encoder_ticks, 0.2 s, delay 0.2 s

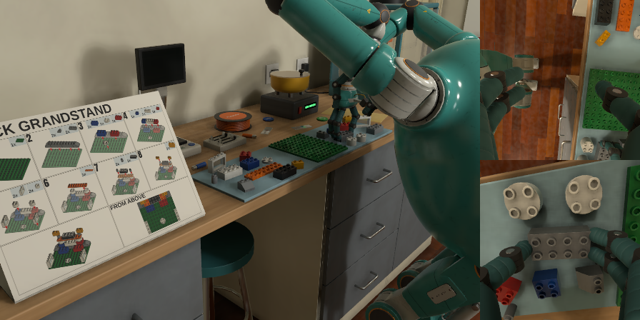R joints 134 62 -107 124 99 -64 0, 414 -119 32, 0 0 -100, 11 99 0, 58, tips 0 -38 145, 12 37 146, -12 37 146. L joints 149 50 -83 132 -52 93 111, 272 93 188, 0 31 -95, 100 4 2, 76, tips 0 47 146, 12 -46 147, -12 -46 147. Torso joints 375. Base. Camera -320 1129 494, 65 -67 -37, -72 -70 0
3571,2754,826,3456,3179,1317,2047,58,0,-38,145,12,37,146,-12,37,146,3745,2621,1108,3549,1458,3102,3308,76,0,47,146,12,-46,147,-12,-46,147,375,0,0,2048

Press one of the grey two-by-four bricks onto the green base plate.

3621,2738,834,3439,3240,1300,2201,43,0,-9,137,12,13,141,-12,14,141,3744,2621,1108,3549,1457,3101,3308,45,0,32,146,12,-32,147,-12,-32,147,375,0,0,2048
